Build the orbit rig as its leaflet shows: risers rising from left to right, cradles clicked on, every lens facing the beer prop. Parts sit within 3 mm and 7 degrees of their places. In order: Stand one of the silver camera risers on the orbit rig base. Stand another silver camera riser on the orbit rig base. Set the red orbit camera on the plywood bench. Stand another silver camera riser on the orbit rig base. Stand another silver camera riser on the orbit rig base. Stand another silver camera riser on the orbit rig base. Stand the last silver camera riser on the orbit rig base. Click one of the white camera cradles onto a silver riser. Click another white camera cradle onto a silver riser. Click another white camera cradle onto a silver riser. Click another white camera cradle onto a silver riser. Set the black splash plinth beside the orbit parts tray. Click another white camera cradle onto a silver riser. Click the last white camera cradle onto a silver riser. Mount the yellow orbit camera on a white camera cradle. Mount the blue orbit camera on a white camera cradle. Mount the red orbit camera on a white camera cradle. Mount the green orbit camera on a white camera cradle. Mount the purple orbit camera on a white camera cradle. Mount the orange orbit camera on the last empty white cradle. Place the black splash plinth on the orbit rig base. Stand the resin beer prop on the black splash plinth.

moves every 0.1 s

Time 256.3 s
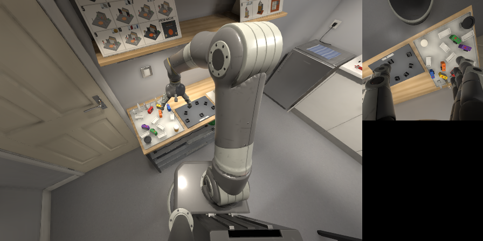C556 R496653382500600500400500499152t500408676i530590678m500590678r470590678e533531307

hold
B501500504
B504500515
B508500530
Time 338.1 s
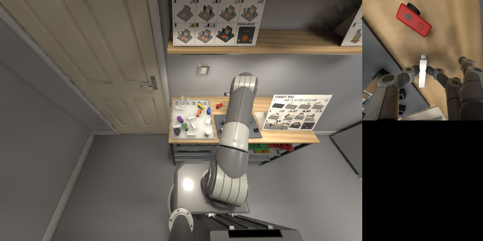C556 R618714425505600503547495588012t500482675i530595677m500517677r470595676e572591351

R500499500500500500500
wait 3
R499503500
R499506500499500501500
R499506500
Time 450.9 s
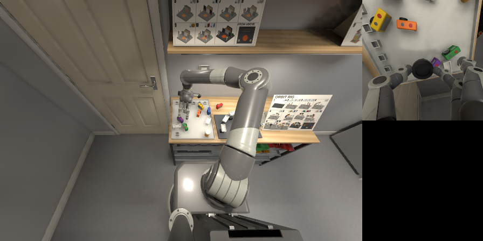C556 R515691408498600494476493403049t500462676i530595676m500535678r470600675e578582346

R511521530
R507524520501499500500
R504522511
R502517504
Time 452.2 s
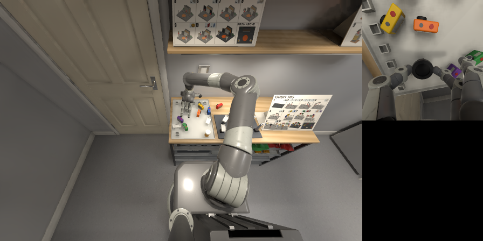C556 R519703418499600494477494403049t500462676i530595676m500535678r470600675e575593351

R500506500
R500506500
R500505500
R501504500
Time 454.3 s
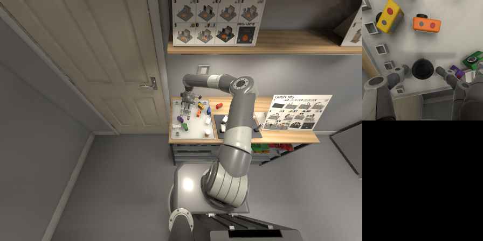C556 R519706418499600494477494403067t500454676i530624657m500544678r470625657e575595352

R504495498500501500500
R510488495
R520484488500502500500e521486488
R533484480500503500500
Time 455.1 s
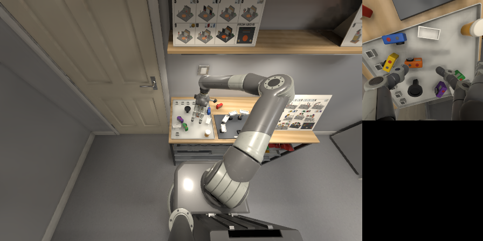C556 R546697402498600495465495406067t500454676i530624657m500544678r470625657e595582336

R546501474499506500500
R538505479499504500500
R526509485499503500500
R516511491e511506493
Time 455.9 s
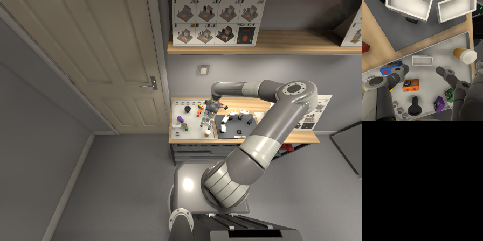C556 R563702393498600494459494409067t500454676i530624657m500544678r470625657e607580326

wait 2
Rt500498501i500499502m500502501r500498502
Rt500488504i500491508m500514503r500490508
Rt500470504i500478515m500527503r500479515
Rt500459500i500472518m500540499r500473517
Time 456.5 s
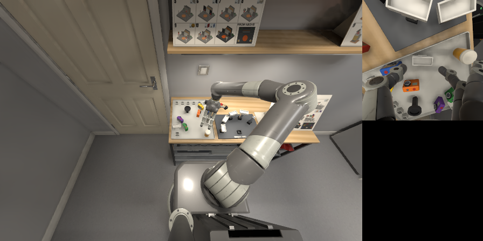C556 R563702393498600494459494409090t500443679i530617664m500556681r470616664e607580326

R499500500t500465497m500529498r500475514
Rt500479496i500485507r500483508
Rt500490497i500491504m500509498
Rt500495498
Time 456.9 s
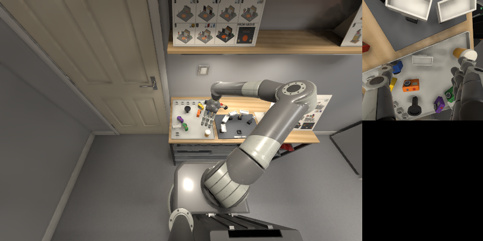C556 R562702393498600494459494409152t500410677i530593677m500586679r470591677e607580326

Rt500497499
R500500500502500501500t500507499i500491500m500492499r500491500
R500501499506500501500t500512500i500488500m500489500r500487501
R501502498508500500500i500489500m500489500r500488500
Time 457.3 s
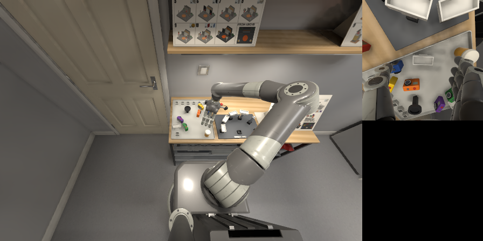C556 R562702393497600498459497409144t500414677i530583679m500582679r470583678e608579324

R501504498507501500500t500509499i500489499m500490499r500489499
R500504499504501501500t500507500i500489500m500490500r500489500
Rt500507500i500489500m500490500r500488500
Rt500507500i500488500m500489500r500487500
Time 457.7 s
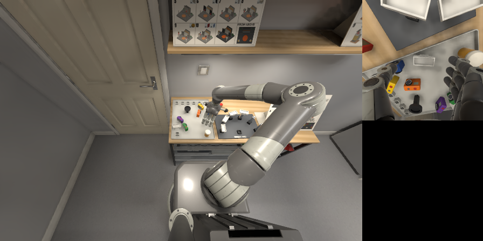C556 R563704393496600505459503409123t500424677i530570678m500570678r470569678e610578322

Rt500507499i500488500m500489500r500488500
Rt500507499i500488500m500489500r500488500
Rt500508499i500488500m500489500r500488500
Rt500509500i500489500m500489500r500495500
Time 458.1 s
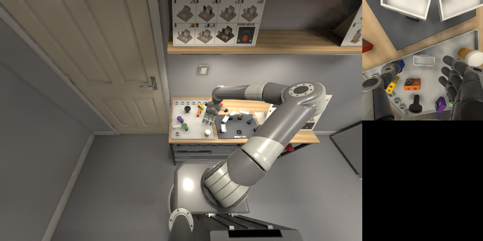C556 R563704393496600505459503409102t500432676i530556678m500557678r470554678e610578322

Rt500510500i500495500m500496500r500495500
Rt500511500i500496500m500495500r500496500
Rt500511500m500496500
Rt500499500i500499500m500499500r500499500
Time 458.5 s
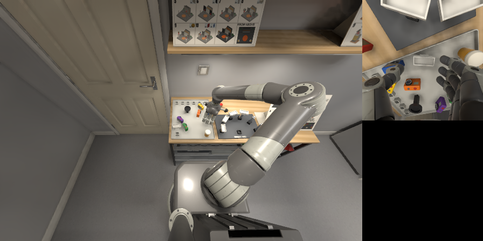C556 R563704393496600505459503409084t500443676i530549678m500550678r470549678e610578322

Rt500505500i500495500m500495500r500495500
Ri500499500m500499500r500499500
hold
Rt500505500
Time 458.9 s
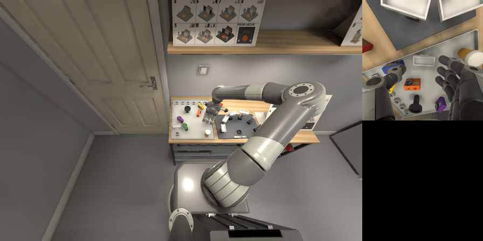C556 R563704393496600505459503409078t500447676i530547678m500548678r470547678e610578322

R499506500t500506500i500497500m500497500r500498500
R499514499t500501500i500501500m500501500r500501500
R499519499t500501500
R499519499m500501500e502513506
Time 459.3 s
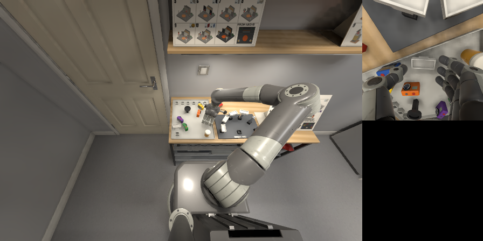C556 R562710392496600505459503409075t500450676i530548678m500548678r470547678e610581324

R500516499i500501500e502511504
R500512499e501508503
R500507500
R500503500
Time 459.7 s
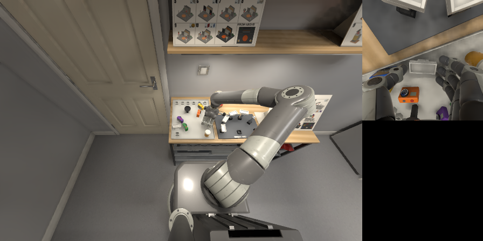C556 R562715392496600505459503409075t500450676i530548678m500548678r470548678e610585325

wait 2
Rt500502500i500497500m500497500r500497500
Rt500505500i500495500m500495500r500495500
hold
Rt500505500i500495500m500495500r500495500
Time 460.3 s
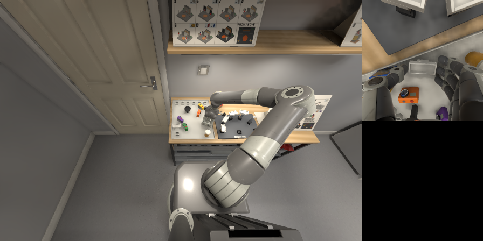C556 R562715392496600505459503409068t500453676i530544678m500544678r470544678e610585325

Rt500501500i500499500m500499500r500499500
Rt500507499i500496499m500496499r500496499
Rt500513498i500494499m500493499r500494499
Rt500516497i500493499m500491498r500493499
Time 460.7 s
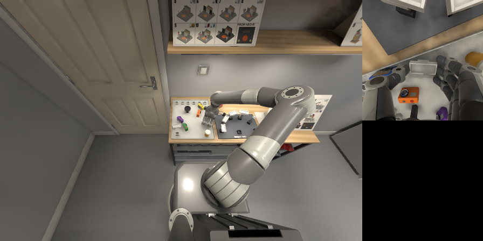C556 R562715392496600505459503409063t500458676i530539677m500544678r470539677e610585325

Rt500511498i500496500m500492499r500496500
R500498500t500508499i500496500m500490499r500496500
R500495500t500503500i500499500m500490499r500499500
R500490500t500502500i500501500m500491499r500501500
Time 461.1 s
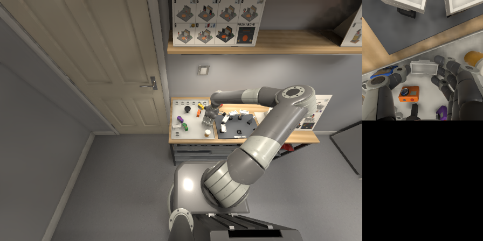C556 R562713392496600505459503409063t500459675i530535677m500545678r470535677e610584325

R500487500t500501500
R500488500t500501500i500503501m500493500r500503501
R500492500t500501500
R500496500t500501500
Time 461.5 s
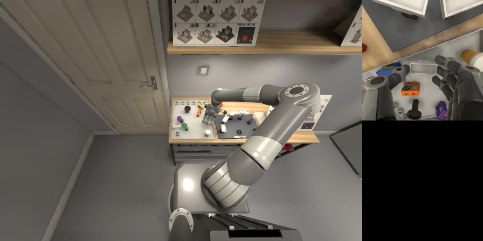C556 R562709392496600505459503409063t500457676i530538678m500544679r470538678e610581324

R500498500i500501500r500501500
Rt500501500m500495499
Rr500501500
Ri500501500
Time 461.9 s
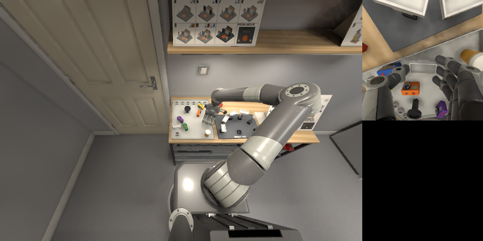C556 R562708392496600505459503409064t500456676i530539678m500543678r470539678e610580323

hold
hold
R502487499
R505474498t500503500e503485487
R515465496500499500500e508482478
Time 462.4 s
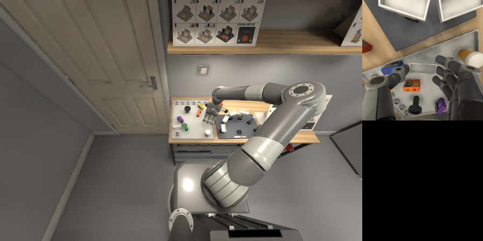C556 R563703392496600505459503409064t500456676i530539678m500543678r470539678e610577320

R526462494500497500500e511481472
R539467490499495500500e516486466
R549474487499494500500e520493463
R554482487499492500500e521500464
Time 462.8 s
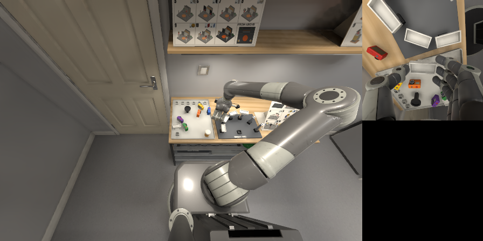C556 R580688388497600505465503406064t500456676i530539678m500543678r470539678e617570306

R556489487499490500500e521506466
R557493486499489500500e520509468
R558492486499489499500e518510469
R558492485499489499500e515511472
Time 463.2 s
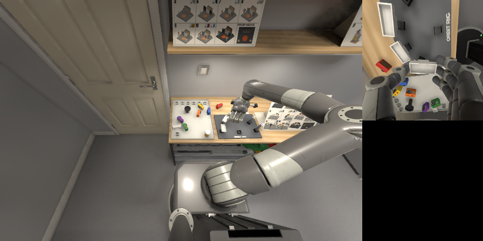C556 R605684382496600503481503402064t500456676i530539678m500543678r470539678e626574291

R558492485499489499500e513511474
R557493486499489499500e512512477
R558493486499490499500e510512480
R557494486500491499500e509513482
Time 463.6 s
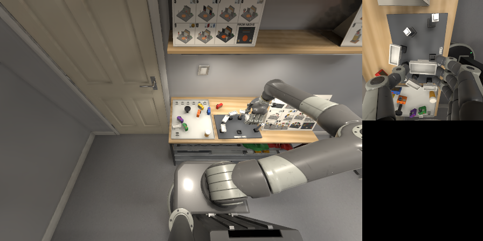C556 R631680375496600502498502400064t500456676i530539678m500543678r470539678e631580280

R555495486500492499500e508513485
R549500487499494499500e507514490
R541504490500496499500
R527509494500498499500
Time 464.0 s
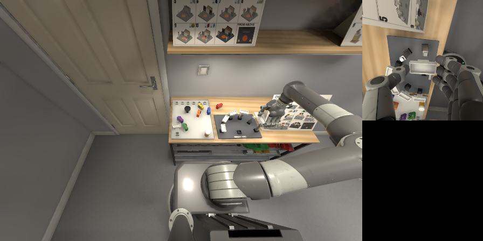C556 R653680369496600501508502400064t500456676i530539678m500543678r470539678e635586275

R514510497500499499500
R505507499
hold
hold
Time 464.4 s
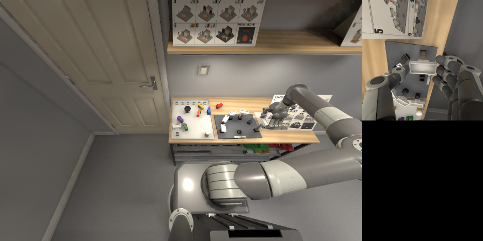C556 R657683369497600501509501400064t500456676i530539678m500543678r470539678e636589275

hold
hold
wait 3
R499501501501500500500
R498502501503501500500
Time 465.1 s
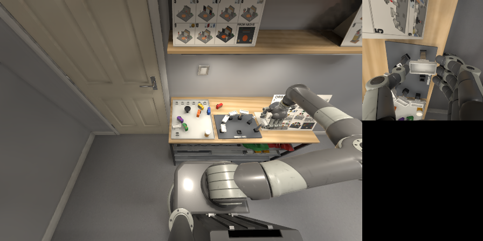C556 R657683369497600502509502400064t500456676i530539678m500543678r470539678e636588275

R499503500
R500503499
R500505500
R500505500
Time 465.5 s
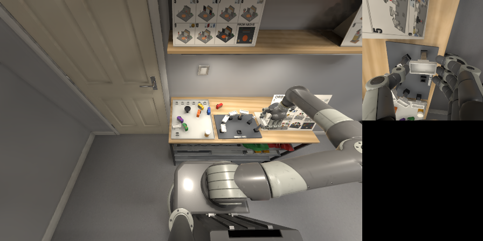C556 R656685369497600504508504400064t500456676i530539678m500543678r470539678e636589274

hold
R500500499
hold
R500500500
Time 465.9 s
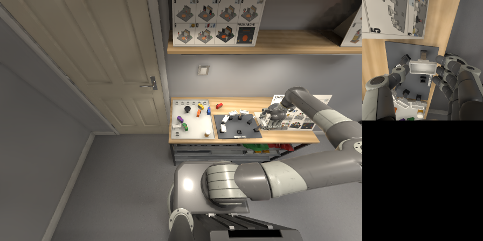C556 R657686369497600504508504400064t500456676i530539678m500543678r470539678e636590274

hold
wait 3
R499500500
hold
hold
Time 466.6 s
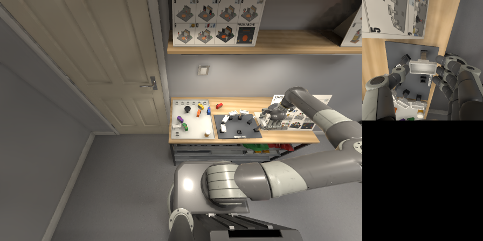C556 R656686369497600504508504400064t500456676i530539678m500543678r470539678e636590274

hold
R500502500t500506499i500498500m500494500r500499500
R500505500t500511498i500496499m500491499r500496499
R500506500t500516497i500493499m500489499r500493499
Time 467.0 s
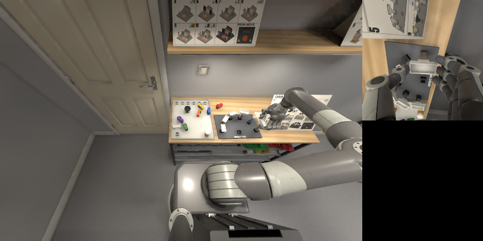C556 R656687369497600504508504400063t500457676i530538678m500543679r470538678e636590274

R500505500t500514497m500488498r500494499
R500504500t500512498
R499504500t500507499i500499500m500488499r500499500
Rt500504499i500502500m500489499r500502500
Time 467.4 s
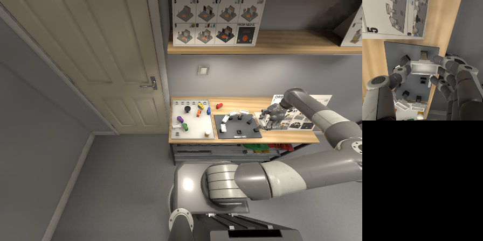C556 R656688369497600504508504400062t500460675i530533677m500545678r470533677e636591274

Rt500503500i500503501m500490500r500503501
R499500500t500502500i500504501m500491500r500504501
R499496500t500502500
R500493500m500492499
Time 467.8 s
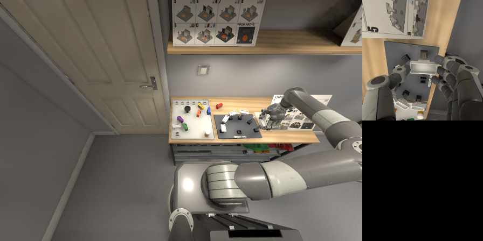C556 R656687369497600504508504400063t500458676i530536678m500544679r470536678e636590274

R500491500t500504500m500491499
R500493500t500505499i500500499m500490498r500500499e500499498
Rt500506499i500499500r500499500e501502499
R500502500
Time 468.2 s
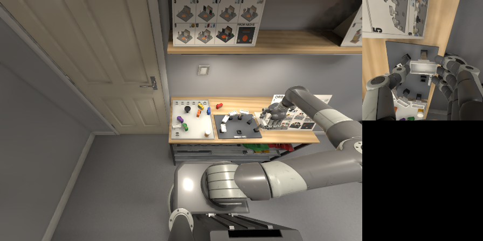C556 R656685369497600504508504400063t500458676i530536678m500543679r470536678e636589274

R500505500t500507499i500499500m500490499r500499500
R500507500
R500507500m500491499
R500506500t500506499
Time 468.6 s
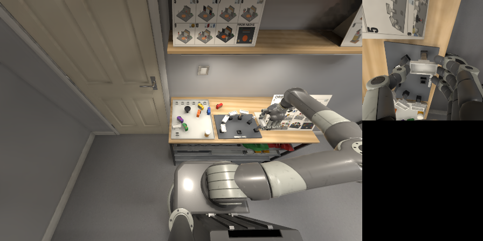C556 R656688369497600504508504400063t500458676i530535678m500544679r470535678e636591274

R500504499
Rm500492499
Rt500505499i500501500r500501500
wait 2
Rt500506499m500490499
Rt500507499i500499500r500499500
R499503500t500508499
Rm500489499
Rt500506499m500492499
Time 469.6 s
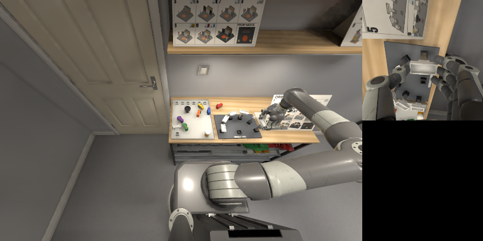C556 R656688369498600504508504400062t500458676i530535678m500543678r470535678e637591274

R500504499t500502500m500497500
Rt500499500i500501500m500501500r500501500
Rt500497500i500503500m500502500r500503500
Rt500496500i500505500m500503500r500505500
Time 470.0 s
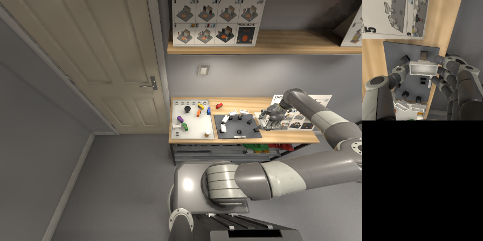C556 R656689369497600504508504400066t500456676i530537678m500546678r470536678e637591274

Rt500495500i500506500m500504500r500506500
Rt500491500i500512500m500508500r500512500
Rt500493500m500505500r500511500
Rm500501499
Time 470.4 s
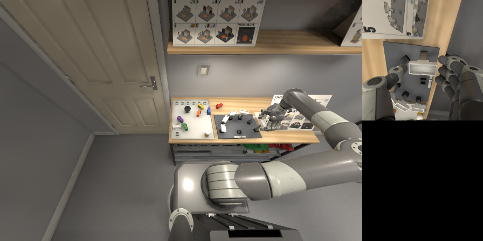C556 R656689369497600504508504400079t500449676i530547678m500552678r470547678e637591274

Rt500498500i500504500
R500497500m500499500
R500486500
R498475500
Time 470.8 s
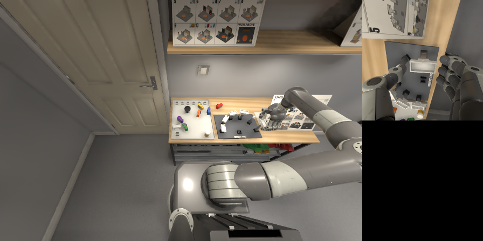C556 R656685369497600504508504400079t500448676i530550678m500550678r470550678e636590273

R492469501e495483497
R483470502t500504500i500496500m500496500r500496500e494482497
R468480502t500512500i500488500m500488500r500488500e493481499
R453491503499499500500t500512500m500488500e492481502
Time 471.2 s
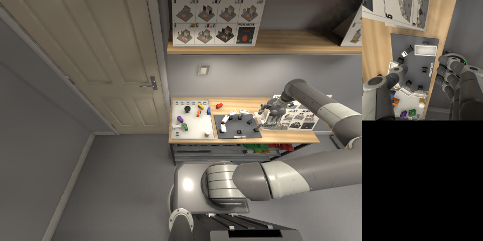C556 R645674369498600504508504400068t500453676i530544678m500544678r470543678e633581272

R444501504t500512500i500488500m500488500r500488500e493485506
R441508505t500503499i500499500m500499499r500499500e493488510
R440510505499500500500t500510498i500495500m500495499r500495500e493489514
R440510504t500501500i500500501m500499500r500500501e492490519
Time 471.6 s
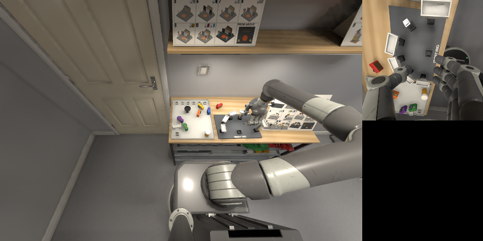C556 R619677371499600503509503400052t500463675i530537678m500537678r470537678e630575276

R439510504499499501500t500509499i500495500m500494500r500495500e492491521
R439510504499499501500t500501501i500497500m500498500r500498500e491493524
R440509504499499500500t500505499i500496499m500497499r500496499e489493527
R439510504499499500500t500498501i500499500m500499500r500499500e487494531
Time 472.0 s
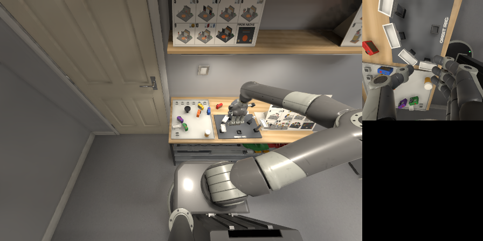C556 R592682373499600501510501401044t500466675i530533678m500534677r470533678e625571287

R439510504499499500500e485495534
R440509504499499500500e483497536
R440509505499499500500e480498538
R440510505499499500500e478500539
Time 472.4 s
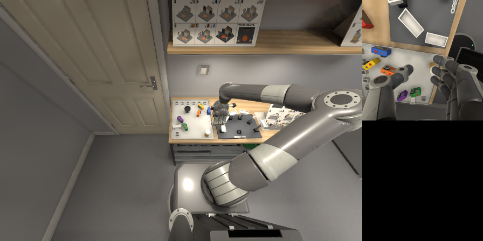C556 R565686375500600499511499401046t500464676i530534678m500533678r470533678e617569303

R439510504499499500500e475501540
R439509504e471502540
R440509504499499500500e469504539
R440510504e467507539
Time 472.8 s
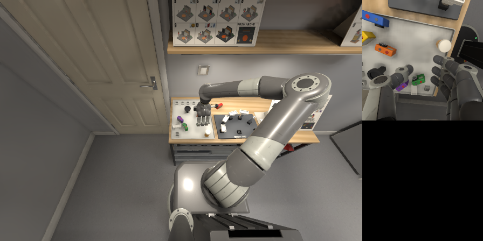C556 R538690377500600498512498401046t500464676i530534678m500533678r470533678e604570322

R439510504e464508537
R440510504500499500500e460509536
R440509504e459510533
R442510504e459512530
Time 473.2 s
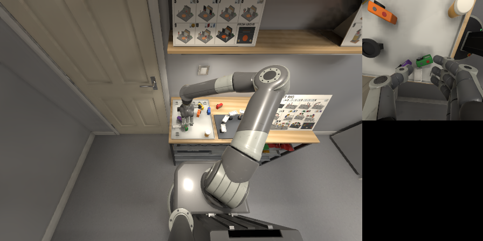C556 R511695378501600497513497401046t500464676i530534678m500533678r470533678e586574338

R450514503e464516526
R461516503500500500500e471515520
R477517502
R489515500
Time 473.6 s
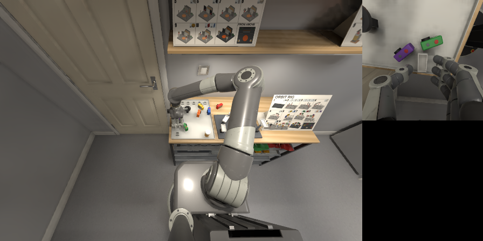C556 R496703379501600496513496401046t500464676i530534678m500533678r470533678e572580347

R497508500
R500502500
hold
hold
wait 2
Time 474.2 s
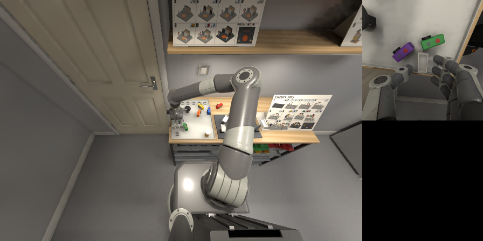C556 R496704379501600497513497401046t500464676i530534678m500533678r470533678e571582348

R501508500
R501516500
R501519500
R500519500
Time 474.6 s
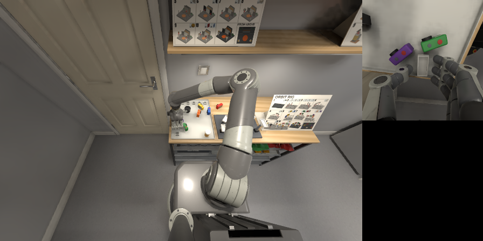C556 R496710379501600497513496401046t500464676i530534678m500533678r470533678e571585350

R500515500
R501511500e502511503
R500506500e504506501
R500503500
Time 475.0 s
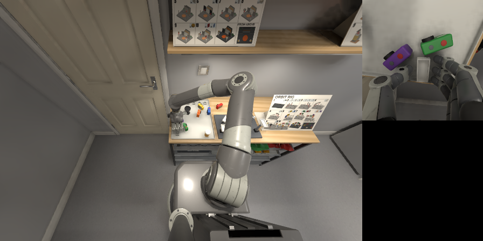C556 R496715379501600497513497401046t500464676i530534678m500533678r470533678e570589351

R500501500
hold
Rt500504500i500496500m500497500r500496500
Rt500512500i500488500m500489500r500488500
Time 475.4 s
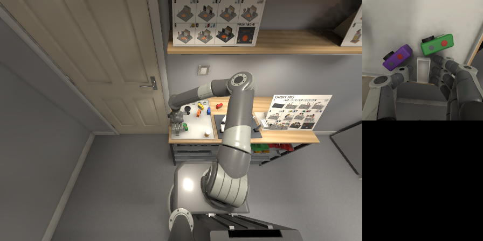C556 R496715379501600497513497401043t500466676i530532678m500532678r470532678e570589351

Rt500505500i500497500m500497500r500497500
Rt500507498i500497499m500497499r500497499
Rt500503500i500497500m500498500r500497500
Rt500504500i500495500m500496500
